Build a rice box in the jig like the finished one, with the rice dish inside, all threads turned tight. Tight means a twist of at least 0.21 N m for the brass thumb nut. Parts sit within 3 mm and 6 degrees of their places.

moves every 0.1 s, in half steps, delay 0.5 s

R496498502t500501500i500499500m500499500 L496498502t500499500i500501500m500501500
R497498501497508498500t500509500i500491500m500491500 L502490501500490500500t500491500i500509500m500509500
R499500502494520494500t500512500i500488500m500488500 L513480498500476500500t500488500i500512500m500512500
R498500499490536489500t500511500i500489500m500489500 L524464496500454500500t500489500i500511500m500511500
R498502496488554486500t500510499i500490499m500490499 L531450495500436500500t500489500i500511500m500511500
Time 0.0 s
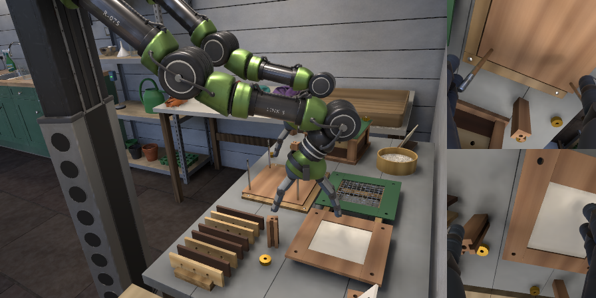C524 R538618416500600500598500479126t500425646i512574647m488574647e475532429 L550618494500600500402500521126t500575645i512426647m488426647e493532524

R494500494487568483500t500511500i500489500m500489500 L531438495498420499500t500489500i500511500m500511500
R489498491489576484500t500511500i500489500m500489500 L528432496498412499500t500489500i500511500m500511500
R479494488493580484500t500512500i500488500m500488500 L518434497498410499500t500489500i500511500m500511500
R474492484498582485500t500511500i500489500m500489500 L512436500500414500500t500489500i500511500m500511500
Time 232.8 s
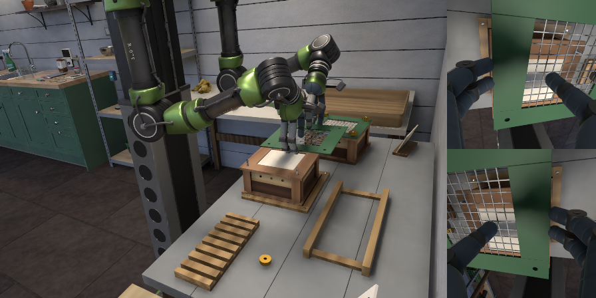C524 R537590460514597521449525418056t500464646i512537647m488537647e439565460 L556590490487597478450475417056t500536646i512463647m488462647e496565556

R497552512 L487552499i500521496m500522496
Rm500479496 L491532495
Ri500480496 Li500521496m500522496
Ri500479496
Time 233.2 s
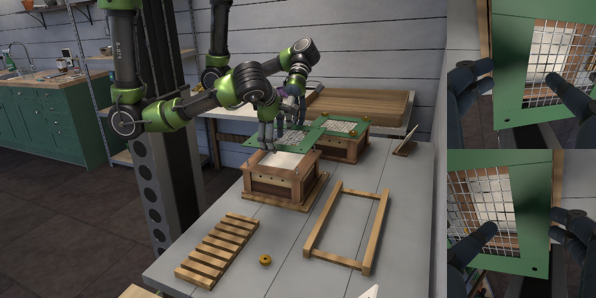C524 R527594467514597521449525418056t500464646i512537647m488537646e429564462 L546594497487597478450475417056t500536646i512463647m488462647e487563560

R504498509m500479496 Li500521496m500522496
Rm500478496 Lm500523495
R504498509i500478496 Li500521496
R503500507 L493502496
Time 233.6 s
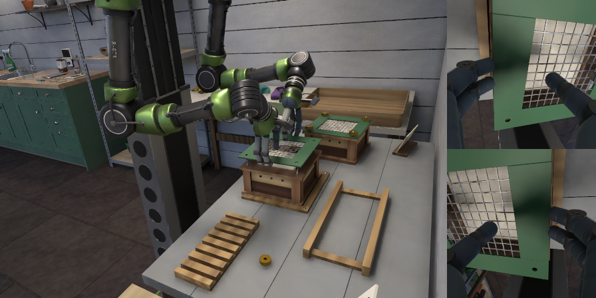C524 R525604468514597521449525418056t500464646i512537647m488537646e425563463 L544604498486597479450475417055t500536646i512464646m488463647e483562562

R502504504 L494504499i500521496
R504506505503498499500i500478496m500478496 L494508499i500521496
R504508505 L495510497496498502500
R506506506m500479496 L494510494
R505506508m500480496 L494508494m500520496
R505504508 L492508493i500518496
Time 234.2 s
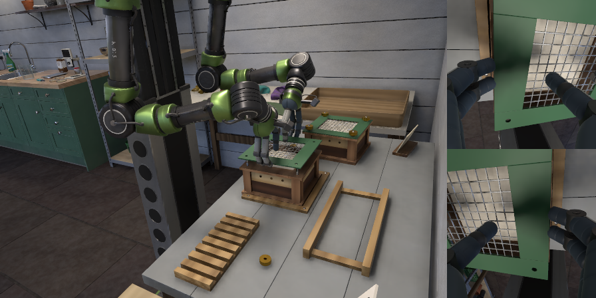C524 R525605468514597521449525418055t500464646i512536647m488536646e425563464 L544604499486597479450475417054t500536646i512465646m488465646e483562562

R504504509i500481496m500481496 L492506493i500517497m500519497
Ri500482496 L492504493
Rm500482496 Li500516497m500518497
R505498508
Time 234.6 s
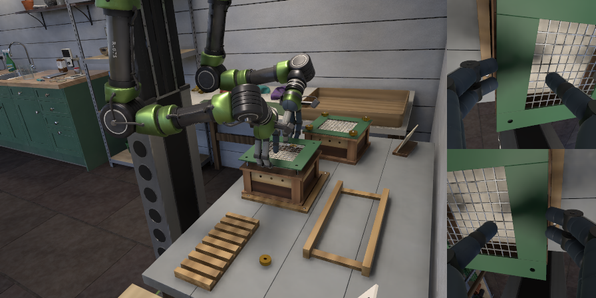C524 R524606467513597521449525418052t500464646i512534647m488534647e425563464 L544606499486597478451474417052t500536646i512467646m488467646e482562562

Ri500483496 Li500516497m500518497
Rm500483496 Li500515497m500517497
hold
R505496508i500484496 L494498494
